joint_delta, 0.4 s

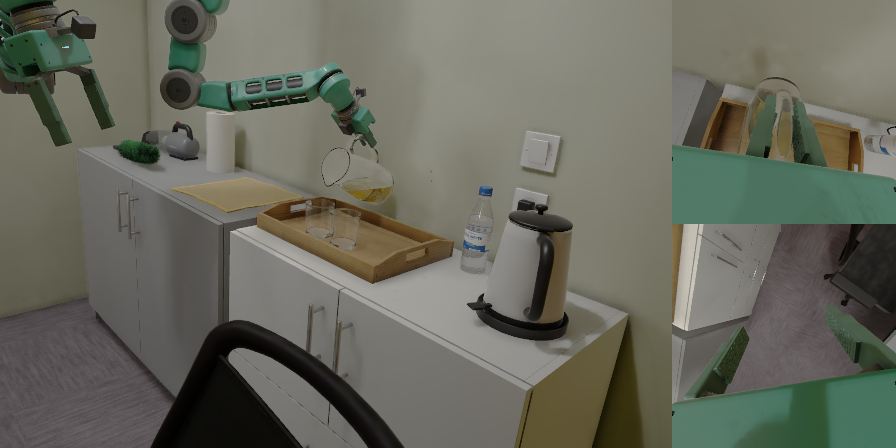R joints -14 27 14 81 139 149 -104, 543 -25 359, 6 33 -94, 92 -39 -8, 104. L joints 72 -42 22 122 122 84 24, -10 622 249, -35 62 -70, 87 49 -1, 21. Torso joints 608. Base. Camera 1405 133 499, -91 26 -31, 25 97 7

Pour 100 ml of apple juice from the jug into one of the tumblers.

R499500499500502498502500 L504496499505506493502479 B500500500
